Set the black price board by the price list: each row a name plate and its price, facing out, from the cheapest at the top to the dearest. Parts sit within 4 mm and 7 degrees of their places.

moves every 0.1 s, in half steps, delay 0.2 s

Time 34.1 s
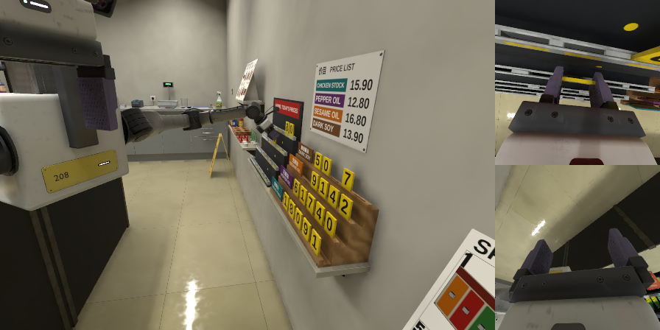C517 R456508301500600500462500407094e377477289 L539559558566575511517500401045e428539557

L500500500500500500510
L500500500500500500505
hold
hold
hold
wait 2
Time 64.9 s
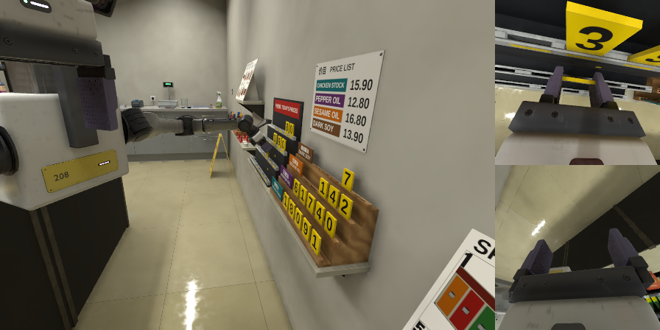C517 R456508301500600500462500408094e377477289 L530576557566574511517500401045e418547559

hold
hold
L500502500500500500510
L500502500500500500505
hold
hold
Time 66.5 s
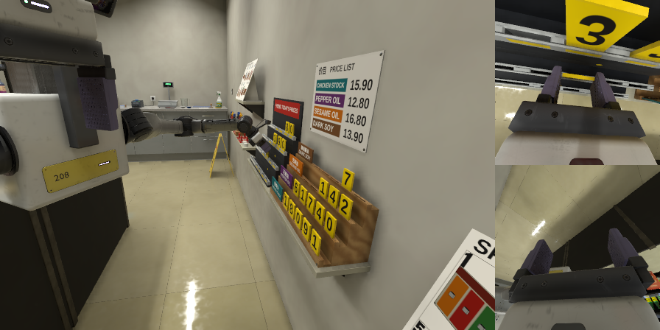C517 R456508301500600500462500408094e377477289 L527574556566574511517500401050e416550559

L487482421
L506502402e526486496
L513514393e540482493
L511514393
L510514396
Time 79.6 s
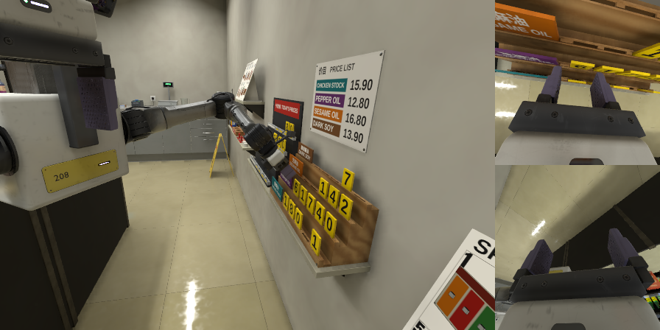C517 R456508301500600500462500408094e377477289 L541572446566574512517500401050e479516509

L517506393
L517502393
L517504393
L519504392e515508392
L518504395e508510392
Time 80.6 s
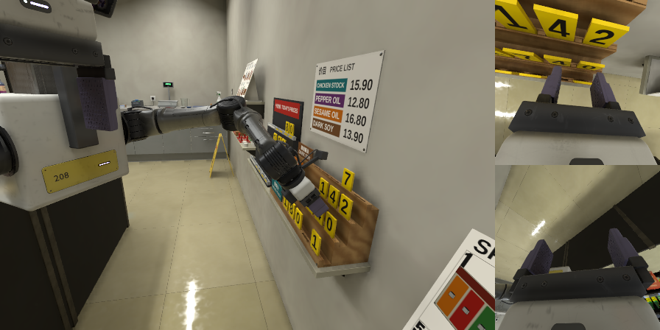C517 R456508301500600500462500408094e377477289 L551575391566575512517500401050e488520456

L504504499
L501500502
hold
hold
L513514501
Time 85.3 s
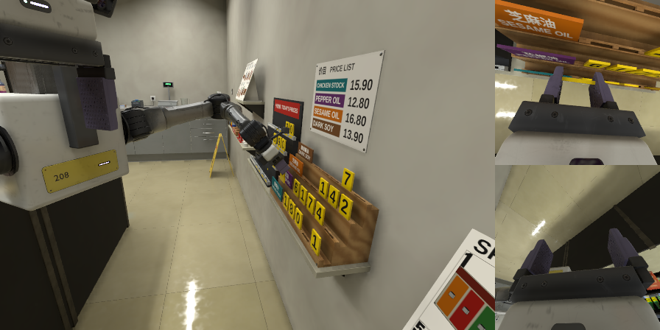C517 R456508301500600500462500407094e377477289 L535569465566574511516500401045e465519530

L483496607
L483496607
L482496605
L482496605
L486494604
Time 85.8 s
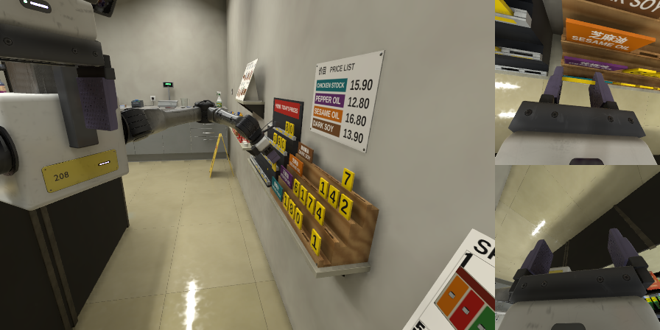C517 R456508301500600500462500407094e377477289 L530568497566574511516500401045e444529549

L496496604
L510496595e455530517
L531500565e491512504
L548504531
L538514509
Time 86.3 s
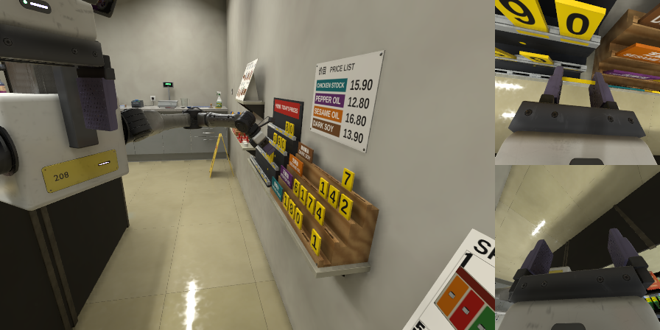C517 R456509301500600500462500408094e377477289 L531567519566574511517500401045e431537556

L516520503
L500516500
hold
hold
hold
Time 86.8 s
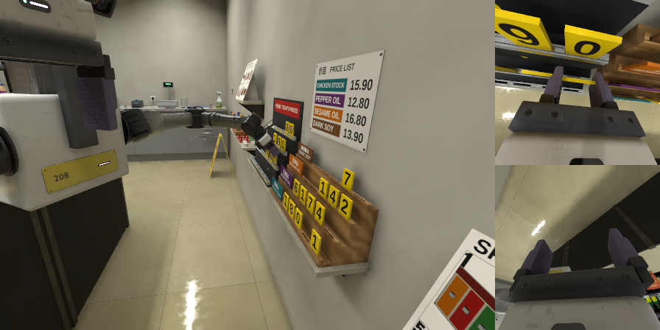C517 R456508301500600500462500407094e377477289 L536571521566574511517500401045e434536555

hold
L500510500
L502518499
L502522499
L500522500
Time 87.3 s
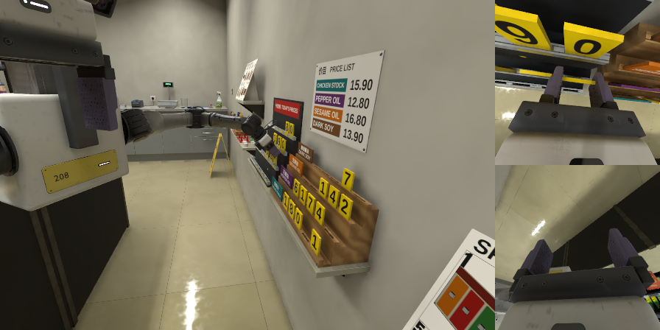C517 R456508301500600500462500407094e377477289 L536573521566574511517500401045e434536554

L500520500
L500516500
L500508500
hold
L500502500500498500500
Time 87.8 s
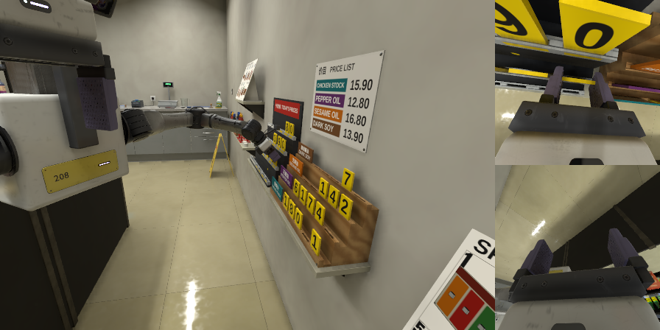C517 R456508301500600500462500407094e377477289 L536577520566574511517500401045e434536554

hold
hold
L500502500500500500510
L500502500500500500505
hold
L500500500
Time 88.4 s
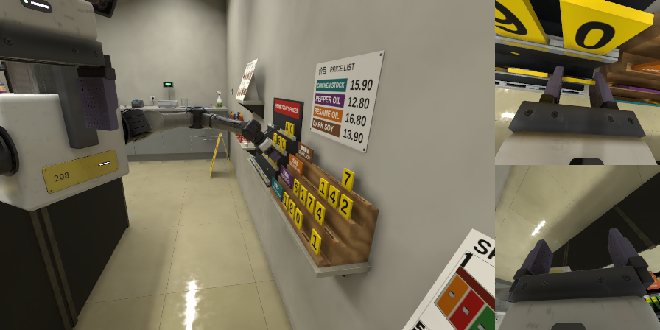C517 R456508301500600500462500407094e377477289 L536577520566574512518500402045e435535554

hold
hold
hold
hold
L487484499
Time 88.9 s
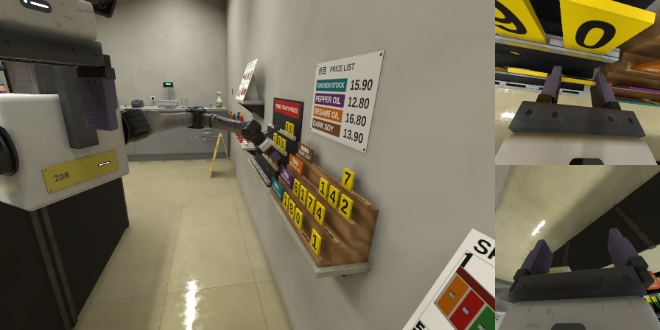C517 R456508301500600500462500408094e377477289 L536577520566574512518500402050e435535554

L471466492
L463460469
L466466444
L486486418
L505506400
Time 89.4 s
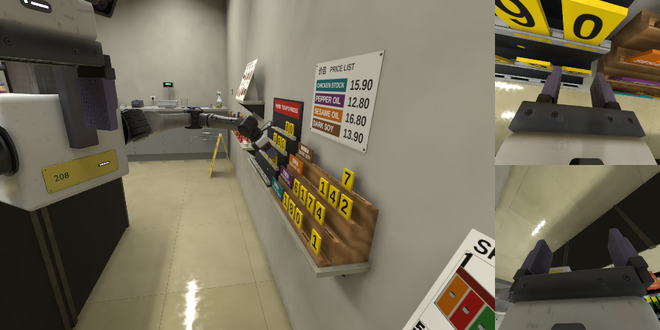C517 R456508301500600500462500407094e377477289 L530571516566574512518500402050e432536555

L511514393
L511516393e576456452
L511516393e578460447
L512512395e579472438
L511516393e577476432
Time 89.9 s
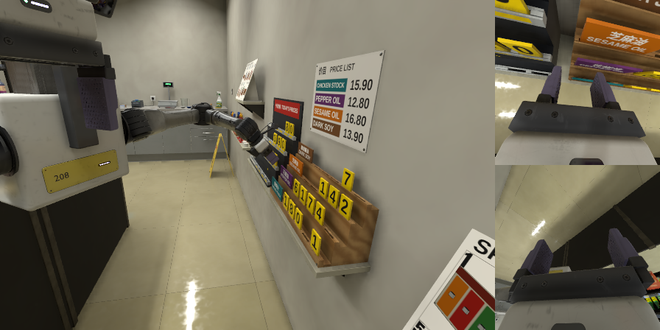C517 R456508301500600500462500408094e377477289 L531572489566574512518500402050e451526544

L510516391e576478424
L510516391e572482419
L511516393e566484415
L512516395e560486411
L510514396e555494409
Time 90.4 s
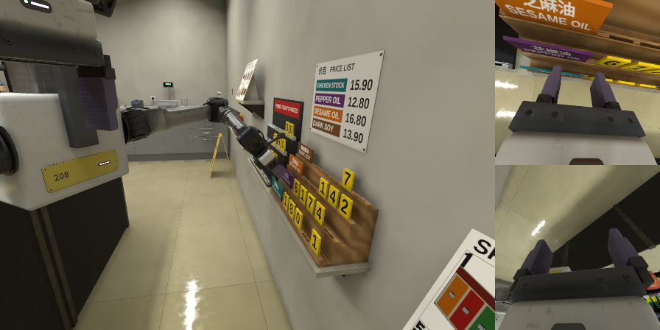C517 R456508301500600500462500407094e377477289 L534577460566574512518500402050e471521523

L509514394e550498406
L510516391e544498402
L511516393e538502398
L509514394e531506401
L509514394e525510401
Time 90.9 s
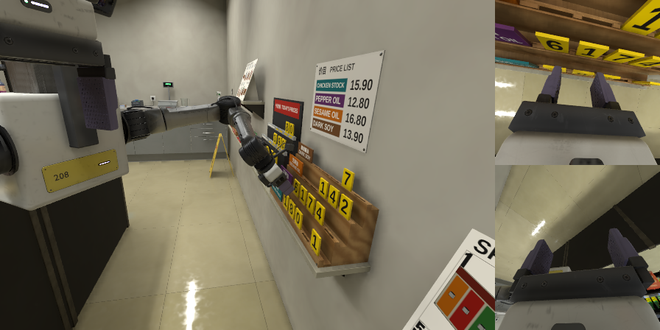C517 R456508301500600500462500408094e377477289 L537581431566574512518500402050e485520497

L511514393e518514401
L511516393e512514397
L510514396
L512514406
L513518422
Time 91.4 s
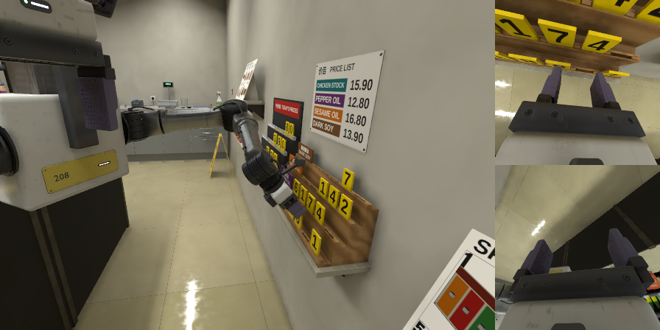C517 R456508301500600500462500407094e377477289 L540585402566574512518500402050e489524468

L514520448
L515518471
L511510489
L506504498
hold
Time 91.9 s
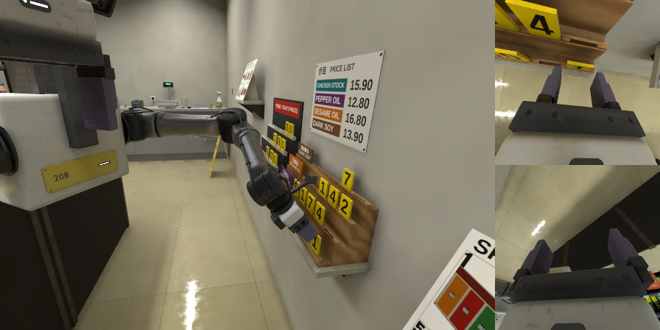C517 R456508301500600500462500407094e377477289 L544590387566574512518500402050e488530455

hold
L511514502500502500500
L524526506e499512496
L526528505
L520520503
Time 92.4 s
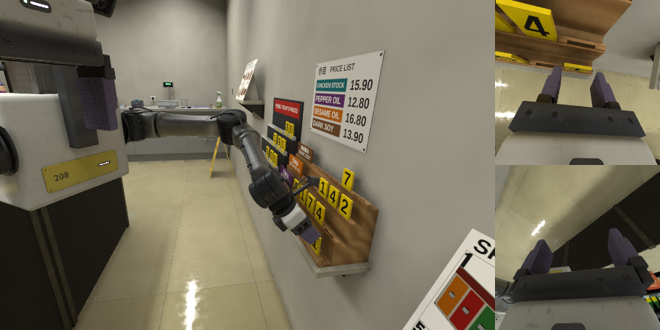C517 R456508301500600500462500408094e377477289 L546592387566574511517500401050e488531454

L512516504
L507510502
hold
L502500499
L500500500498500501488
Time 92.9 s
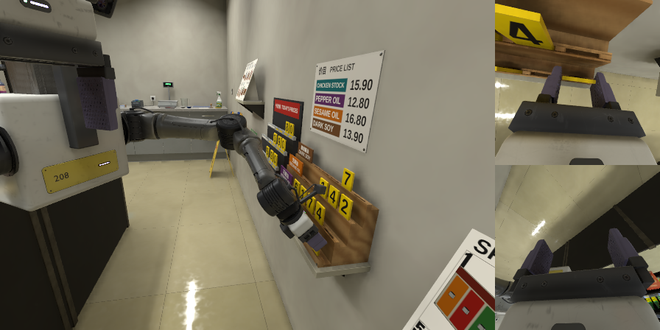C517 R456508301500600500462500408094e377477289 L550596388566574511517500401050e488534453

hold
L501500502500500500500
hold
hold
hold
